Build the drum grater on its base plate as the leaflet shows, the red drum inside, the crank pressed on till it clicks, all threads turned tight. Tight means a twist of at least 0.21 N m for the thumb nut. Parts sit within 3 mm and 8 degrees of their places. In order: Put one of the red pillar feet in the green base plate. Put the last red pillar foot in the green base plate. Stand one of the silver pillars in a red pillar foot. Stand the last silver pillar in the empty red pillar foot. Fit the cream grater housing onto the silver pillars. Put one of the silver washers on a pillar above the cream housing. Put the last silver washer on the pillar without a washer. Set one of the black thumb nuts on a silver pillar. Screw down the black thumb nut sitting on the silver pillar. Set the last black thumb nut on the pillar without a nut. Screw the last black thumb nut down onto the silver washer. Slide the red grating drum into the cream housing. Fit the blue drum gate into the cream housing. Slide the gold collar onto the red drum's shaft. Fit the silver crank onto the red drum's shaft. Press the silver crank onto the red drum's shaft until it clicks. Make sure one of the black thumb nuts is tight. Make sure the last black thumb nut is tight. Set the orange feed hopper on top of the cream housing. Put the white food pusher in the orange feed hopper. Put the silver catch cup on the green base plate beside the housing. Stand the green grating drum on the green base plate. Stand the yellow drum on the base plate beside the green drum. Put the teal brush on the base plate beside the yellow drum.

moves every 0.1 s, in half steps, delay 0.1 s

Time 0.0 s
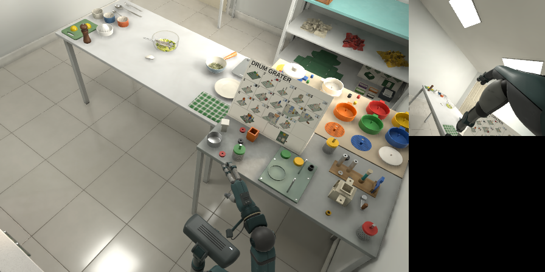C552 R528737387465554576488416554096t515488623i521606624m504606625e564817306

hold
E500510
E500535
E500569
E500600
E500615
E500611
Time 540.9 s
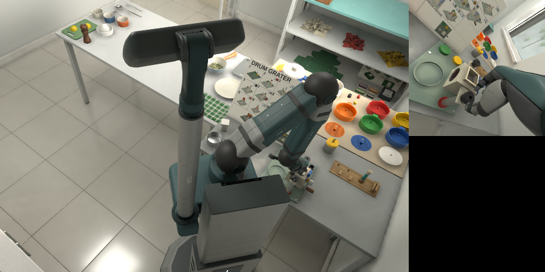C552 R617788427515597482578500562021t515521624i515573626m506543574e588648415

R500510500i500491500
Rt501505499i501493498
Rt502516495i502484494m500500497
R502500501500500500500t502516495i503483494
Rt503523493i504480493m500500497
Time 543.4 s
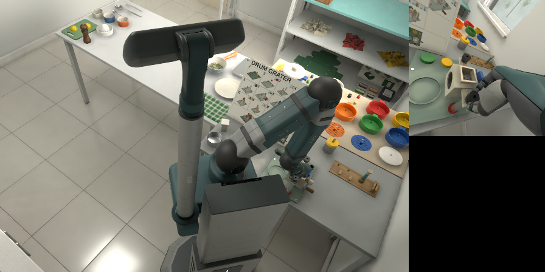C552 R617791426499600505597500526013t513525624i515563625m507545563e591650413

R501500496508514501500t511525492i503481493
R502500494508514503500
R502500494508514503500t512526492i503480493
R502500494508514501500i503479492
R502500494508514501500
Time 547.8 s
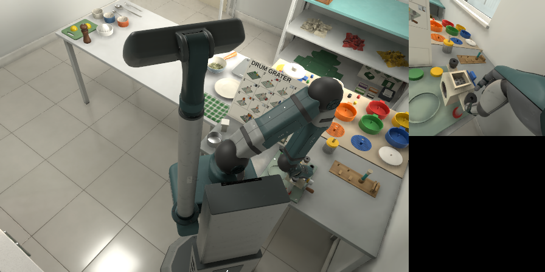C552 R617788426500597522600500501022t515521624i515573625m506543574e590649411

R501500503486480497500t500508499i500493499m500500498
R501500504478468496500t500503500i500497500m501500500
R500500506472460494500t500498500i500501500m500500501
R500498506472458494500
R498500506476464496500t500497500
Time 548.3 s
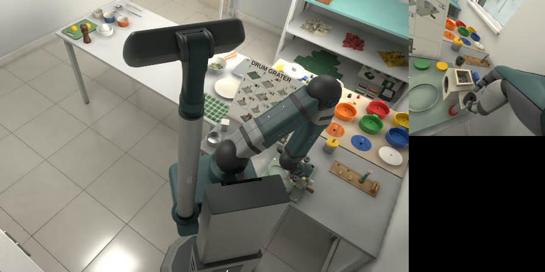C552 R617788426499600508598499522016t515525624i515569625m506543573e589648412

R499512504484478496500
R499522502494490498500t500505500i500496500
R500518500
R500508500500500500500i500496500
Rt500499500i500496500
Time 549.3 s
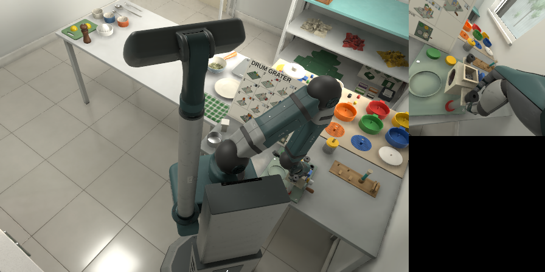C552 R617791426502600496592500539015t515523624i516565625m506543574e590650414

Rt504537485i506467484m500500497
Rt504537484i506466483m500500497
Rm500500497
Rm500500497
Rt504536485i506467484m500500497
Rt504534486i506468485m500500497
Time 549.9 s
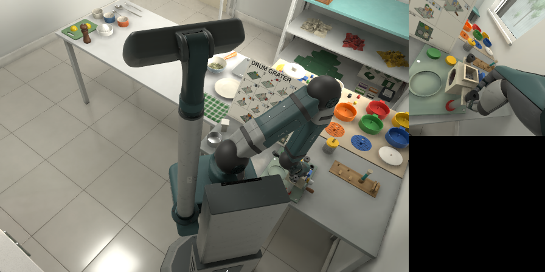C552 R616791426502600496592500539011t515527624i515564625m506543568e590650414

Rt504532488i506470487m500500497
R502500501502504501500t504531488i505471487m500500497
R502500501506508502500
R503498499508512503500t503530489i505472488m500501498
R503498499508512503500t504530489
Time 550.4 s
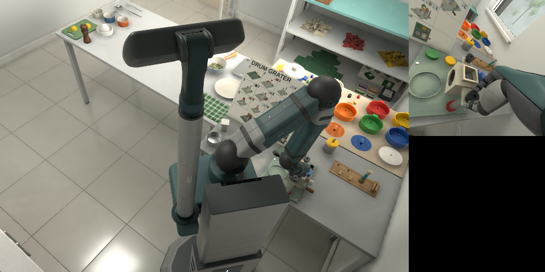C552 R616791426501600498593500535012t514527624i515564625m506543564e590650413

R501500496508514503500
R501500498509514503500m500501499
R501500498509514503500
R501500498510514502500t506532488i503470487
R501500498510514502500
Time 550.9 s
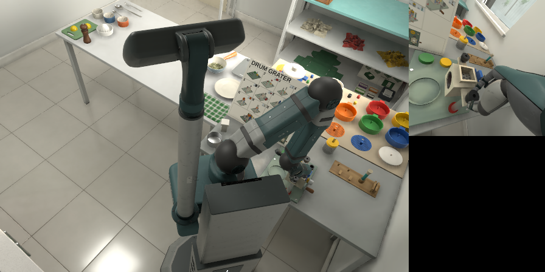C552 R617791426498600506597500524012t513527624i518564625m506545563e591650413

R501500498508514501500
R501500496508514501500t509531488i504471487
R502500494510514502500t510530489i504473488
R502500494510514502500t511528490i503475489
R501500496510514502500
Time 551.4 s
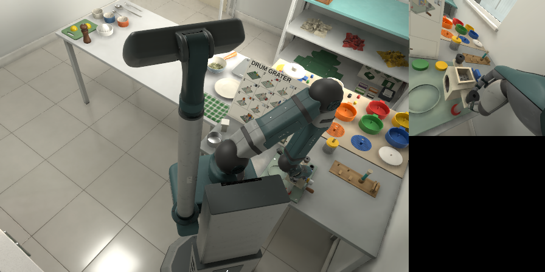C552 R616791426498599515599500512012t511527624i521563625m506545562e592651412

R501500498508512501500t511532488i501470486
R501500496508512501500t512531488i505472488
R501500498508510501500t512530489i505473489
R500500500506508500500t512529489i504474489
R500500500504506499500
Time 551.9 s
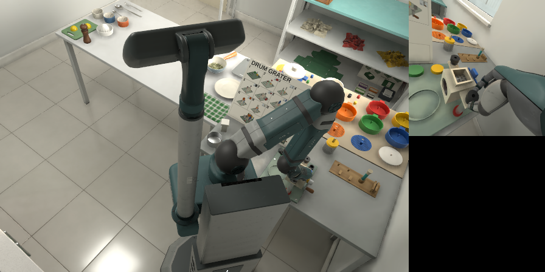C552 R617791425499598522600500502012t511527624i516564625m506545562e593652412

Rt513529490i505475490
Rt513528490
hold
Rt512531488i498469485
Rt513535485i496466482
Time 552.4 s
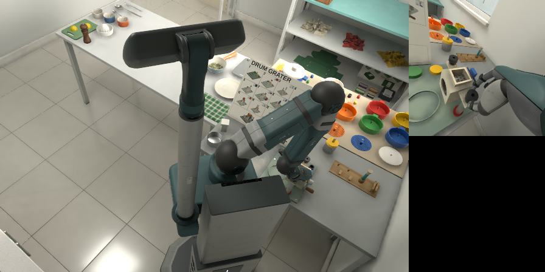C552 R616791425500597523600500500011t512528624i526563625m506545562e593653411

R499500502t514536484i498465481
Rt516536484i502466483
Rt518537484i504467484
hold
hold
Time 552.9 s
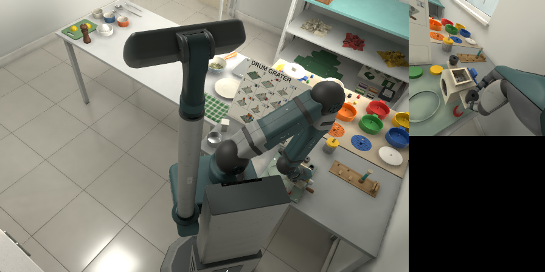C552 R616791425500597523600500500011t512528624i515564625m506545562e593653412

hold
R501500503t513528489i505475490
Rt504510498i501491498
R501498503t500499500i499501500
R502494507t500497500i493503499
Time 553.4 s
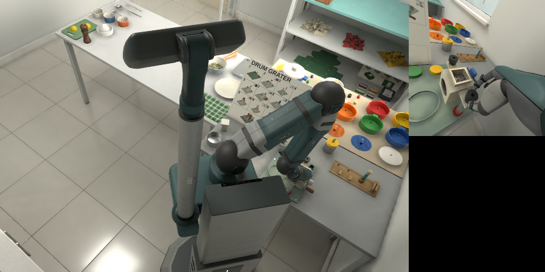C552 R616791425500597523600500500013t512527624i521565626m506545562e593653411

R501490504t501495500i498504500
R500488500t504493500i498508500m500499505
R501488498t504495500i498506500m500498507
R500490500t503498500i499504500m500499508
R500494500m500500506
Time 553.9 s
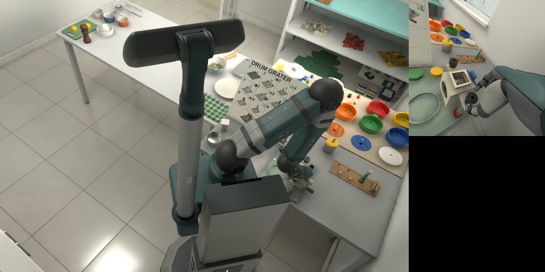C552 R617788426500597523600500500024t514519624i515573625m506543568e591650411

Rt500501500m500500502
Rm500500502
Rm500500502
Rt500501500
Rm500500502
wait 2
R500498500
hold
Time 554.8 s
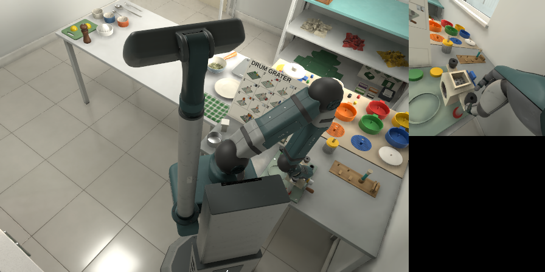C552 R617788426500597523600500500022t515521624i515573625m506543574e590649411

hold
hold
R500500500494492498500t500502500i500497499
R500500500487482495500t501507499i501491498m500500498
R501500504479470492500t500503500i500496500m500501500
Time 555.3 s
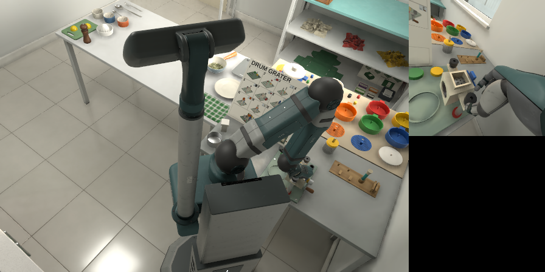C552 R617788426500598520600499504021t515521624i515572625m506543574e590649411

R500500506473462492500t501508499i501492499m500500498
R500498506469458491500t500497501i500504501m500500502
R498498506470456489500
R498500506470456489500t499494501i499506501
R498502506472456490500t499497500
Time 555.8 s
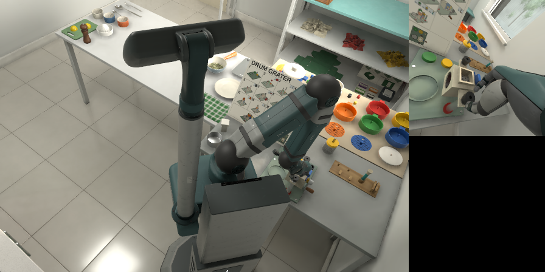C552 R617788426506600497592496539018t515523624i516570625m506543574e588648412

R498500506474462490500t500499500
R496502505479468492500
R497512503487480495500
R499522502t500506500i500495500
R502518501
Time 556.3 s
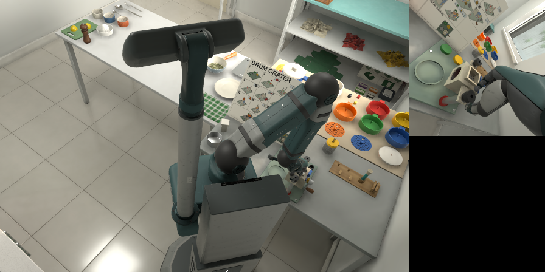C552 R617789426515597481578500563021t515522624i515572625m506543575e588648415

R500506500500500500500i500494500
Rt500499500i500494500
R500500500t500504499i500496499m500500499
Rt501515496i502486496m500500497
Rt502520494i503484494
